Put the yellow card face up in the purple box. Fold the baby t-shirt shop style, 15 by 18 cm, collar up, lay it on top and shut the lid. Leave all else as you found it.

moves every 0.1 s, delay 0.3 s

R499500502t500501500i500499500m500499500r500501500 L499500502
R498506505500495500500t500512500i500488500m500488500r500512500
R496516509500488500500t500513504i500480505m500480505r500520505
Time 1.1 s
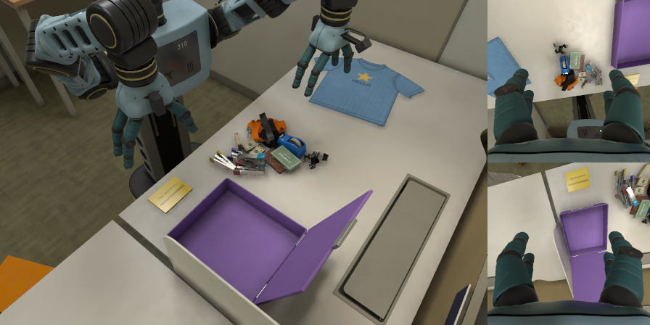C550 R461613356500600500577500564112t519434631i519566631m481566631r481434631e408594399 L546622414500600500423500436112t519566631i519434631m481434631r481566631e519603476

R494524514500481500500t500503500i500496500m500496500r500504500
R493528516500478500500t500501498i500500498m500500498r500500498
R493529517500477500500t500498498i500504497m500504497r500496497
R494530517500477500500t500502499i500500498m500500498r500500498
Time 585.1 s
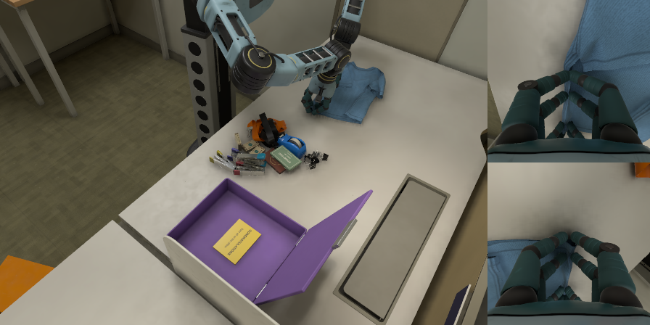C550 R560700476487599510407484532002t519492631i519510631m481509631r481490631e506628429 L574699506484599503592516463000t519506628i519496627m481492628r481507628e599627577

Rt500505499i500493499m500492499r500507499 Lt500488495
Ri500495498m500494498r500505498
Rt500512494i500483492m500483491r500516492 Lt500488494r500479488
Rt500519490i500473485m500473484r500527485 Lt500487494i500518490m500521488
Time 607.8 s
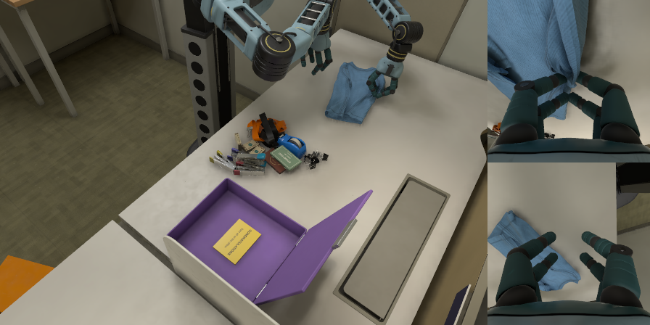C550 R560675501502600505445497584036t519474631i519526631m481526631r481474631e518622434 L619697491482597486589510455001t519511627i519494624m481494624r481506624e596626566

Lt500497500i500501501m500500501r500500501
Lt500498500i500499501m500498501r500502501
Lt500499501i500498502m500497502r500502502
Lt500498500i500501501m500500501r500500501
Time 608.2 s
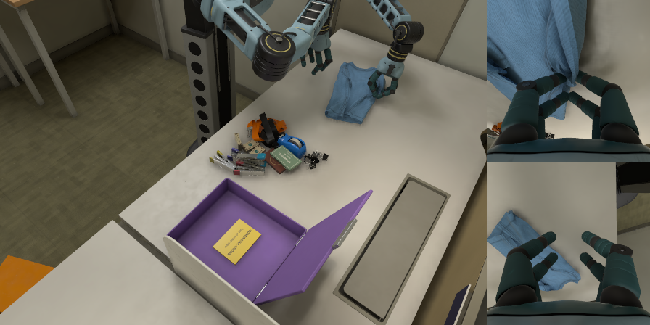C550 R560675501502600505445497584036t519474631i519526631m481526631r481474631e518622434 L619697491482597486589510455001t519511628i519494627m481494627r481506627e596626566

Lt500492497i500510496m500509496r500490496
L499499501t500485493i500521489m500520489r500480489
Lt500484492i500522487m500520488r500480488
Li500521488m500519489r500481489
L499498500
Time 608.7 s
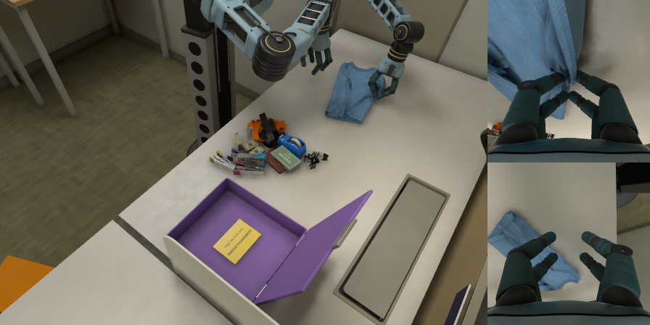C550 R560675501502600505445497584036t519474631i519526631m481526631r481474631e518622434 L620697491482597486589510455001t519510629i519493629m481494628r481506628e596626565

L500498500
hold
hold
hold
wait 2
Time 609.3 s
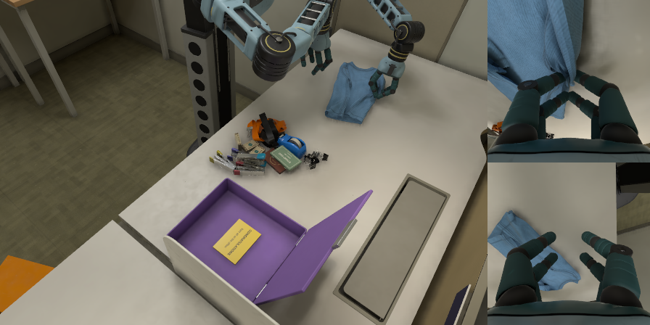C550 R560675501502600505445497584036t519474631i519526631m481526631r481474631e518622434 L620697491482597486589510455000t519509629i519493628m481495628r481505628e596626565

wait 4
L498493502500502498500
L496487502500503496500
L495482503500504494500
L494481504500505493500
L491482506499506493500
L489483507499506493500
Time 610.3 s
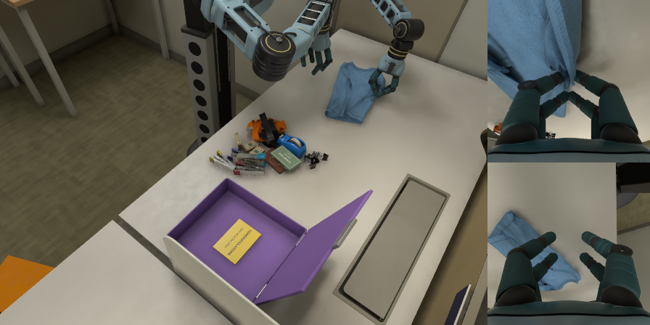C550 R560675501502600505445497584036t519474631i519526631m481526631r481474631e518622434 L619695491484598487588508453000t519509629i519493628m481495628r481505628e597625566

L487485508499507493500t500484492
L486486509499507493500
L485491509498507493500
L483496510498507493500
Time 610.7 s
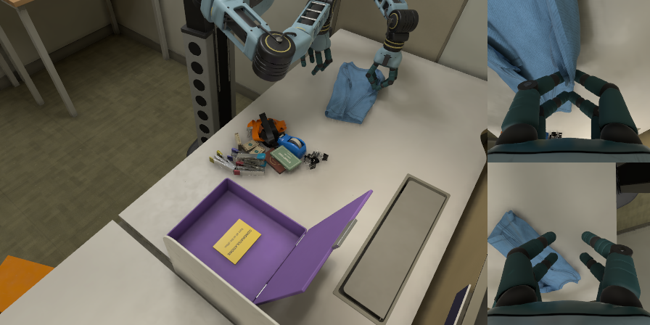C550 R560675501502600505445497584036t519474631i519526631m481526631r481474631e518622434 L617689493492599486585499448000t519509629i519493628m481495628r481505628e600621572

L483500510498507493500
L484502510498507493500
L489501507499505495500
L493501504
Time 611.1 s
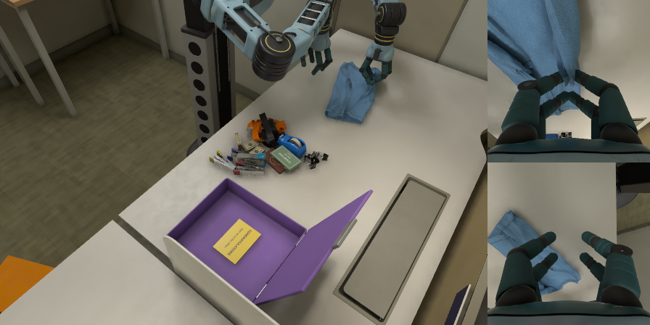C550 R560675501502600505445497584036t519474631i519526631m481526631r481474631e518622434 L612686496500599485580491441000t519509629i519493628m481495628r481505628e602619578

hold
hold
hold
hold
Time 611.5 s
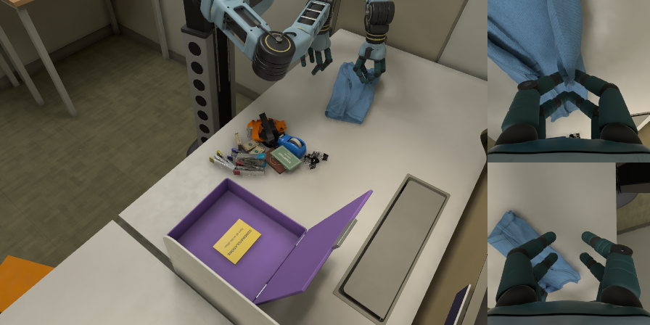C550 R560675501502600505445497584036t519474631i519526631m481526631r481474631e518622434 L609687498504598483576486437000t519509629i519493628m481495628r481505628e602619582

L494501504499503500500
L488503508499507499500
L483504511498510498500
L481504512498510498500
L482506512498510499500
L484508512498510501500
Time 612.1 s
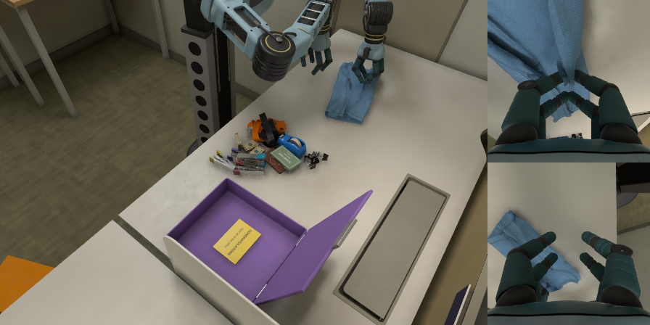C550 R560675501502600505445497584036t519474631i519526631m481526631r481474631e518622434 L607687499504598483574485434000t519509629i519493628m481495628r481505628e602619584

L485510512498511502500
L486510511498511502500
L490507507
L494503504500504501500
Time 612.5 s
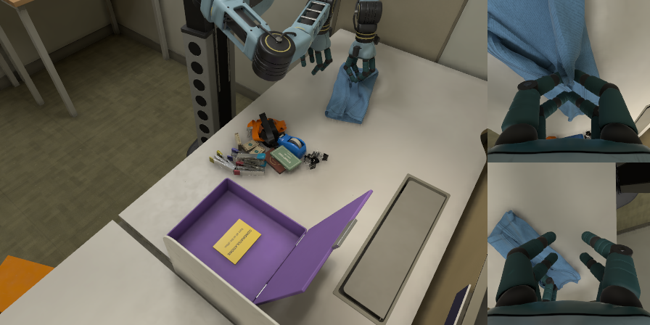C550 R560675501502600505445497584036t519474631i519526631m481526631r481474631e518622434 L601689503503598479565482426000t519509629i519493628m481495628r481505628e603620589

hold
hold
hold
L502500498500498501500
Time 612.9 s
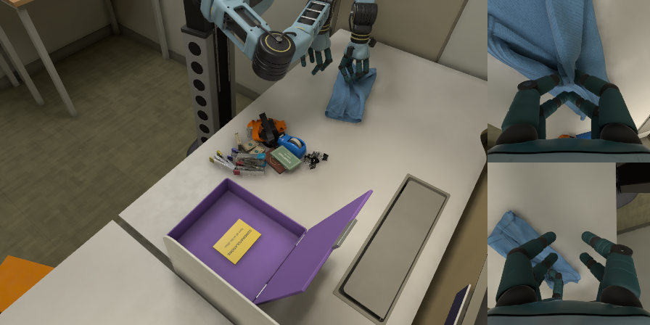C550 R560675501502600505445497584036t519474631i519526631m481526631r481474631e518622434 L598692505500597478558482421000t519509629i519493628m481495628r481505628e602621592

L505501496501497503500
L508502494501496504500
L509502493502495504500
L509503493502495503500
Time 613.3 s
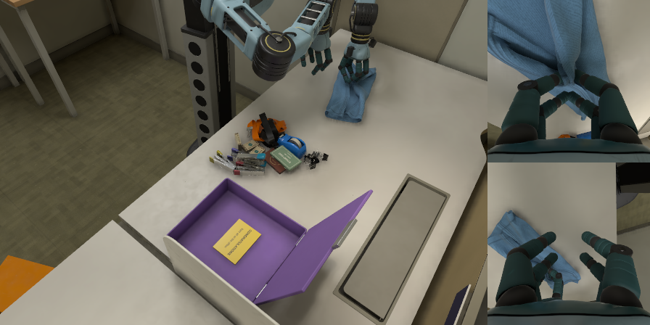C550 R560675501502600505445497584036t519474631i519526631m481526631r481474631e518622434 L598692505499598478559483421000t519509629i519493628m481495628r481505628e602621592

L507502493502496503500
L505501496501497502500
L502500498
hold
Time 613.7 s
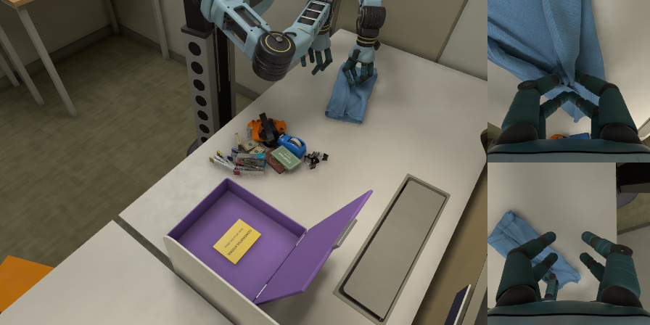C550 R560675501502600505445497584036t519474631i519526631m481526631r481474631e518622434 L601693503495598480564488424000t519509629i519493628m481495628r481505628e602622589

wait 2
Lt499490495i500515492m500512493r500488493
Lt499501499i500500499m500498500r500502500
Lt500510501i500488502m500487503r500514503
Lt500511502i500486503m500486504r500515504
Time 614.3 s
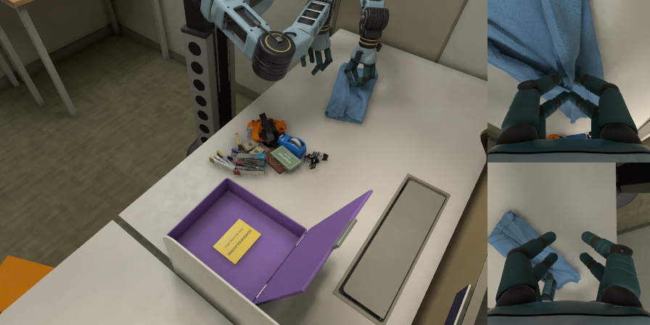C550 R560675501502600505445497584036t519474631i519526631m481526631r481474631e518622434 L602694502494598481565490425000t519509629i519493628m481495628r481505628e602623587

Lt500510502i500487503m500488503r500512503
Lt500504501i500494501
hold
hold
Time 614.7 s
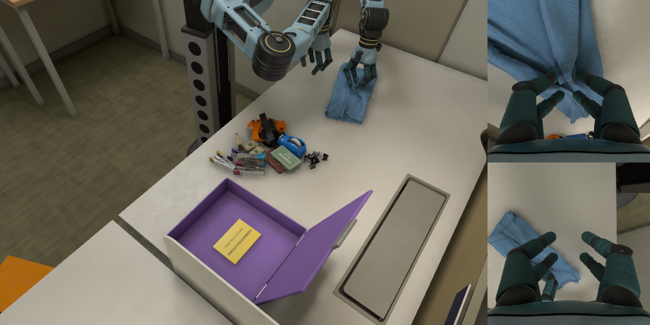C550 R560675501502600505445497584036t519474631i519526631m481526631r481474631e518622434 L602694502494598481565489425020t519519631i519483630m481484630r481517631e602623587

hold
Lt500504500i500495500m500495500r500505500
L499498500t500509500i500490500m500490500r500510500
L499497500
L500496500
L500496501t500502500
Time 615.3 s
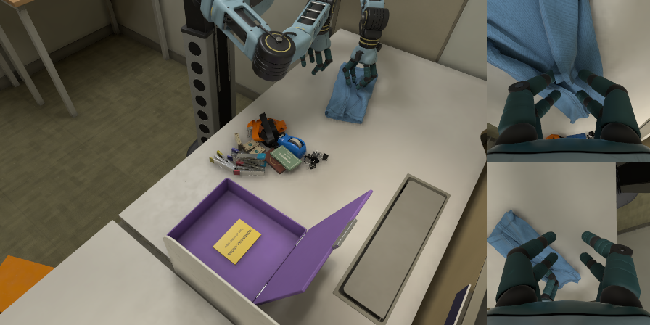C550 R560675501502600505445497584036t519474631i519526631m481526631r481474631e518622434 L602694502494598481565489425027t519522631i519479631m481479631r481521631e602623587

hold
hold
hold
L499499500
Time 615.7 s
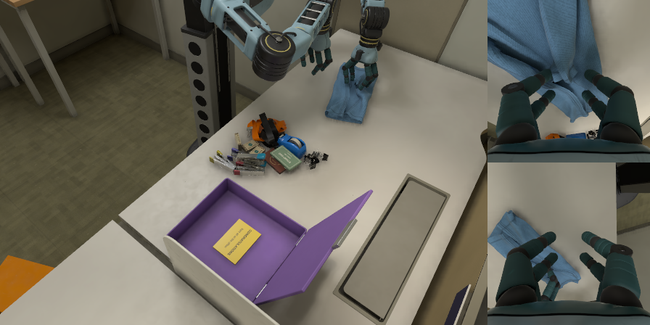C550 R560675501502600505445497584036t519474631i519526631m481526631r481474631e518622434 L602693502494598481565489425044t519530631i519470631m481470631r481530631e602622587

L499494500e501495499
L500487501e502491500
L501482502
L501481502
L500486501
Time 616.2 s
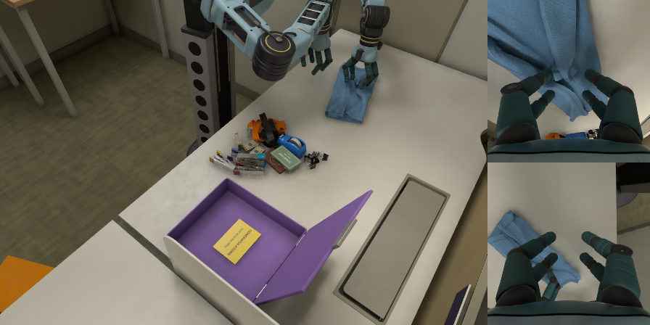C550 R560675501502600505445497584036t519474631i519526631m481526631r481474631e518622434 L602691502494598481565489425045t519530631i519469631m481470631r481530631e602622587

hold
hold
L500499501
hold
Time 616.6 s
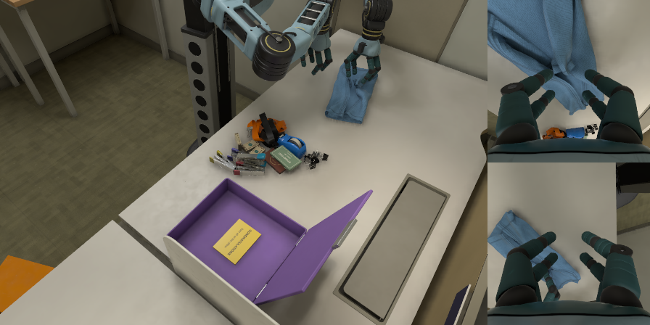C550 R560675501502600505445497584036t519474631i519526631m481526631r481474631e518622434 L603686502494598481565489425045t519530631i519469631m481470631r481530631e603618588

hold
R506500509500505500500t500495500i500504500m500505500r500495500 L506497505501506498500t500503500i500497500m500497500r500503500
R513501517501511501500 L513495510502512496500
R519502524501515501500r500496500 L519494514502517495500i500498500
R521503526501516501500 L521494516502519495500
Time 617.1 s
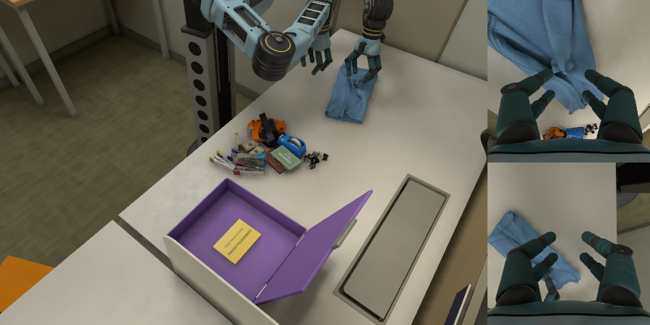C550 R560675501502600505445497584036t519474631i519526631m481526631r481474631e518622434 L603686502494598481565489425045t519530631i519469631m481470631r481530631e603618588

R522503526501516501500 L521493516502519494500
R521502525501516501500e521501523 L521492516502519494500
R521502524501516500500 L520493515503518494500
R521502524501516500500 L520493515503518494500
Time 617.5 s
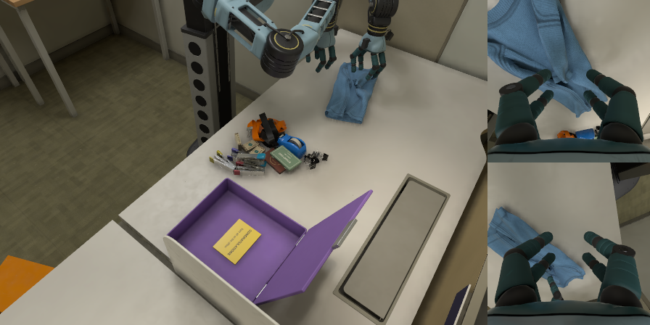C550 R566676508501600505458496591044t519470631i519530631m481530631r481470631e525624440 L609684506496599484551488415050t519533631i519467631m481467631r481533631e603617590

R521503525501516500500 L520493515503518494500
R520503525502516500500t500497500i500503500m500503500r500497500 L520493515502519494500
R519505524502516501500 L516497515503519495500
R518507522501515501500 L513502514503520497500
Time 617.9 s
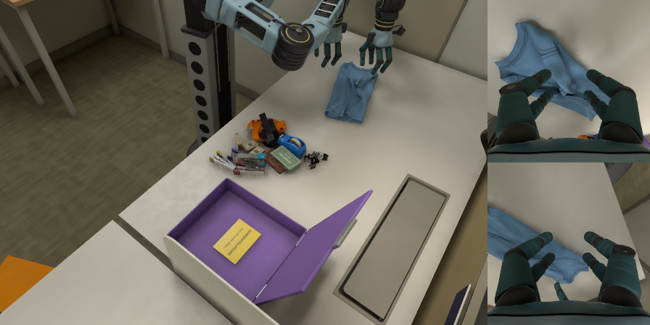C550 R574677516501600506476495597044t519470631i519530631m481530631r481470631e532624449 L616682511499599487531488406050t519533631i519467631m481467631r481533631e604615593

R518508521501515501500 L510505513504520498500
R518509520501515500500 L510506513504520498500
R518509520501515500500 L509506513504520498500
R518509520501514500500 L509506513504520498500
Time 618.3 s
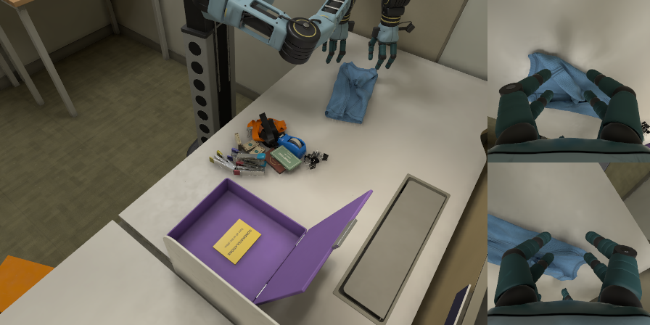C550 R581679525500600507495493600049t519467631i519532631m481532631r481467631e537626458 L623681517502599490507490401050t519533631i519467631m481467631r481533631e604613596

R517509520501514501500 L509506513504520498500
R517509520501514501500 L509506513504520498500
R517509520501515501500 L509506513503520498500
R517509520501514500500 L509506512503519499500
